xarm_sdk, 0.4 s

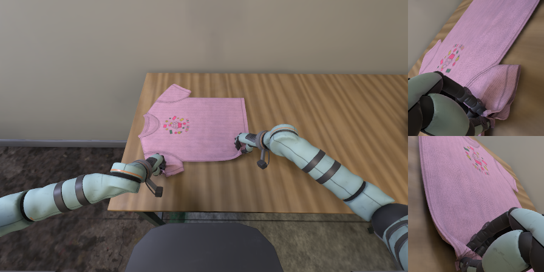R 447 -142 12, 4 4 -100, 72 69 5, 7, tips 14 31 103, 17 49 104, 3 53 104. L 360 152 13, 2 -1 -100, -97 25 -2, 0, tips 14 -37 103, 18 -48 105, 3 -43 103. Base. Head 0 52. Camera 101 0 616, 56 0 -83, 0 -100 0
right.set_servo_cartesian([446.9, -141.8, 12.2, 176.9, -0.3, 133.5])
right.set_gripper_position(75)
right.move_thumb(13.7, 31.2, 102.8)
right.move_index(17.3, 49.1, 104.3)
right.move_middle(3.4, 52.8, 104.4)
left.set_servo_cartesian([360.3, 152.1, 13.4, -178.7, -0.5, -104.7])
left.set_gripper_position(0)
left.move_thumb(14.2, -36.6, 102.5)
left.move_index(18.4, -47.6, 105.3)
left.move_middle(3.3, -43.2, 103.2)
base.move(0.0, 0.0, 0.0)
head.move(0.0, 51.9)

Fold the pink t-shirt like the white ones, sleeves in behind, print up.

right.set_servo_cartesian([449.3, -139.2, 9.6, 177.0, -0.3, 133.6])
right.set_gripper_position(44)
right.move_thumb(13.7, 34.3, 102.8)
right.move_index(17.3, 46.3, 104.3)
right.move_middle(3.4, 50.9, 104.2)
left.set_servo_cartesian([360.9, 152.0, 12.6, -178.8, -0.4, -104.7])
left.move_thumb(16.2, -57.4, 91.7)
left.move_index(16.4, -29.0, 96.6)
left.move_middle(3.8, -38.4, 101.1)
base.move(0.0, 0.1, 0.0)
head.move(-0.1, 51.9)
